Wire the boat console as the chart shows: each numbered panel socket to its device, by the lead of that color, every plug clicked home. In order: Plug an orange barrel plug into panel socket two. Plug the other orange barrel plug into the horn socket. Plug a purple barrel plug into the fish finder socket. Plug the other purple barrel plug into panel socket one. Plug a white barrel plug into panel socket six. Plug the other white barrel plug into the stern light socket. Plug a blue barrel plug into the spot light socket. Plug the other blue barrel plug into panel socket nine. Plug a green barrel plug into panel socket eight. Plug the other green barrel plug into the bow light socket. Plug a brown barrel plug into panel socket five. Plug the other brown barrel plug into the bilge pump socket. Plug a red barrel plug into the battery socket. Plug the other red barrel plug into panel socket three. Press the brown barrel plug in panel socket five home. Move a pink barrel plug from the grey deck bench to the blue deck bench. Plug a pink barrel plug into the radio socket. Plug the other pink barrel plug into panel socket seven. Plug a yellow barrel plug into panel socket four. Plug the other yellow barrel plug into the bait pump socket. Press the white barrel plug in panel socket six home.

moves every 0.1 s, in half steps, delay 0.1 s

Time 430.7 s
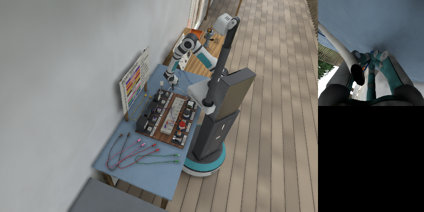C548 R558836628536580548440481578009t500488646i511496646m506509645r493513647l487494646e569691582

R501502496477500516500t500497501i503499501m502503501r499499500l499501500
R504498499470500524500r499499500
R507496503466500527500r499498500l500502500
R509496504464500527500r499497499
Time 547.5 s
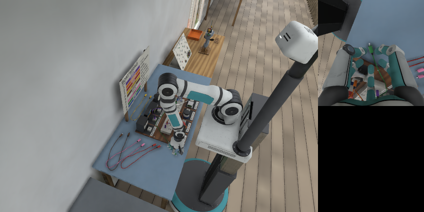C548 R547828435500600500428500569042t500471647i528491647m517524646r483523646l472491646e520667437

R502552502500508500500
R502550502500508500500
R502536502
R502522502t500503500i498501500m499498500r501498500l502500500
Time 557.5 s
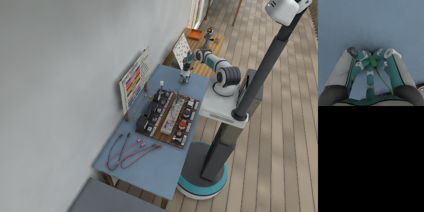C548 R583843644500600500471500404023t500481644i519497645m514515645r487513645l488496644e599713569

Rt500489502i510493502m503510502r496510502l489496502
Rt500491502i508494502m503508502r497508502l493498502
Rt500496502i504497502m502504502r498504502l496499502
Rt500500501i499501500m499499500r501499500l501501500
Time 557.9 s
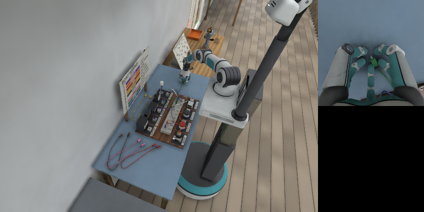C548 R583843644500600500471500404042t500470646i528490646m517524646r484523646l477492646e599713569

R501500496t500507497i491504496m495492496r506492496l508503496
Rt500512495i484506492m490486492r510486492l515505492
R501496496t500512495i484505493m491486493r509486492l514504492
R502486498r507491495l510503495
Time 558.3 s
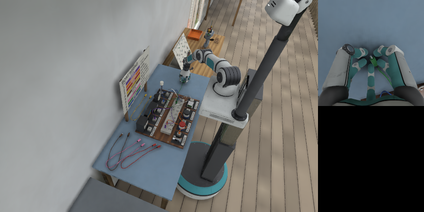C548 R583843644500600499471499404024t500478643i517494641m513515642r488514642l487496641e599713569

R502478498t500504499i495502499m493494497r507495497
R502470498t500500501i499501500m495499499r505499499l501501501
R502462498t500497503i503500502m498502501r502502501l497500503
R502454498t500495503i505499503m499504502r501504502l495499504
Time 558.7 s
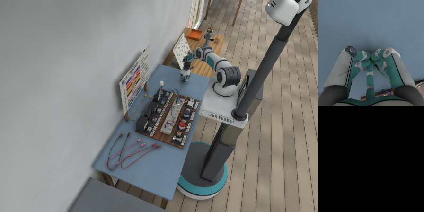C548 R583838644500600500471500404017t500482642i513495641m512512642r488511642l491496640e599705571

R500448498t500491504i512496506m504511505r495513505l484495506
R500448498m505512505r494514505
R501466496m504508503r495509504
Rm501501500r499502501
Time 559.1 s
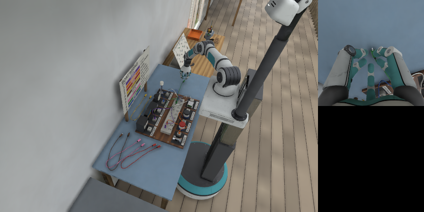C548 R583829644500600500471500404036t500474646i523493646m515521647r485521646l479493646e598696572

R502498498r501498499
hold
R499498496502500498500t500502500i498501500m499498500r502497499l502501500
R492498487503506485500t500505500i495502500m497495500r503495500l505502500
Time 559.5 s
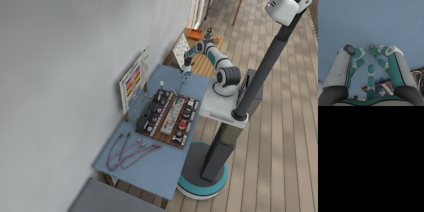C548 R583828644500600500471500404039t500473647i525492647m516523647r484523647l475492647e598695572

R484498481507512470500t500505500
R482498477512514465500t500504499i495502498m497495498r503496498l505502498
R484500477516514467500t500513494i482506491m489485491r511485491l517506491
R486500480521514470500t500501500i500499500m499499500r500499500l500500501
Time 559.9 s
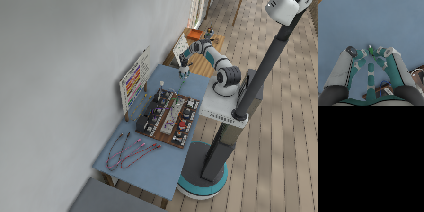C548 R581828641518598504465510407028t500478646i521494646m513518647r487518646l479493646e591693570

R488500480524512473500t500497502i504498503l496498503
R488500480526510475500i508497504
R489500482531508478500
R490500479532506484500
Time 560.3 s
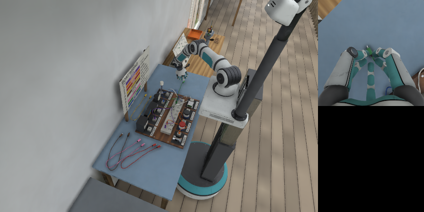C548 R578828637540589520461537416025t500479647i519493646m512516646r488516646l480493647e579693565

R490500479532506488500
R490502481533504492500
R490504479534502496500
R490508479533500502500
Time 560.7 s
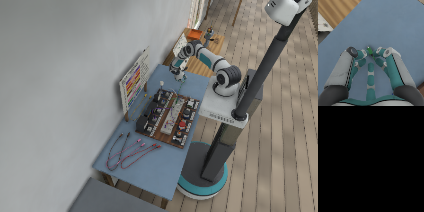C548 R576828634548580537462557427026t500479647i520493647m512517646r487517646l480493647e573693562

R490512481532498506500
R493520485526498507500
R496526489518498509500
R499518494509500506500
